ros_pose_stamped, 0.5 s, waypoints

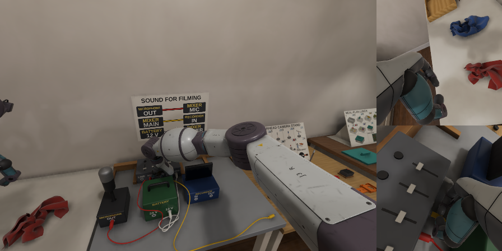R 855 -9 28, 7 42 -91, -7 -90 -42, 0, tips 26 45 134, 29 69 136, 9 56 79. L 611 418 338, 7 -24 -97, 25 -94 25, 11, tips 24 -36 133, 26 -80 135, 9 -54 93. Base. Head -14 24. Camera 202 -22 664, 89 -21 -41, -23 -97 0
right_pose: {position: {x: 0.8554, y: -0.0088, z: 0.0285}, orientation: {x: -0.975, y: 0.042, z: -0.026, w: 0.216}}
right_gripper: {position: 0.0000}
right_thumb: {thumb_x: 0.0257, thumb_y: 0.0447, thumb_z: 0.1337}
right_index: {index_x: 0.0287, index_y: 0.0687, index_z: 0.1358}
right_middle: {middle_x: 0.0088, middle_y: 0.0561, middle_z: 0.0788}
left_pose: {position: {x: 0.6112, y: 0.4181, z: 0.3376}, orientation: {x: 0.984, y: 0.127, z: 0.018, w: 0.126}}
left_gripper: {position: 0.0105}
left_thumb: {thumb_x: 0.0240, thumb_y: -0.0363, thumb_z: 0.1330}
left_index: {index_x: 0.0259, index_y: -0.0800, index_z: 0.1352}
left_middle: {middle_x: 0.0088, middle_y: -0.0544, middle_z: 0.0926}
base: {forward: 0.0000, left: 0.0000, turn_left: 0.000}
head: {pan: -0.237, tilt: 0.423}

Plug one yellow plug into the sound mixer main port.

right_pose: {position: {x: 0.8581, y: -0.0088, z: 0.0273}, orientation: {x: -0.975, y: 0.046, z: -0.026, w: 0.216}}
right_thumb: {thumb_x: 0.0292, thumb_y: 0.0600, thumb_z: 0.1257}
right_index: {index_x: 0.0304, index_y: 0.0530, index_z: 0.1256}
right_middle: {middle_x: 0.0088, middle_y: 0.0562, middle_z: 0.0787}
left_pose: {position: {x: 0.6115, y: 0.4181, z: 0.3374}, orientation: {x: 0.984, y: 0.128, z: 0.017, w: 0.125}}
left_gripper: {position: 0.0104}
left_thumb: {thumb_x: 0.0241, thumb_y: -0.0364, thumb_z: 0.1330}
left_index: {index_x: 0.0259, index_y: -0.0798, index_z: 0.1351}
left_middle: {middle_x: 0.0088, middle_y: -0.0551, middle_z: 0.0930}
base: {forward: -0.0001, left: 0.0000, turn_left: 0.000}
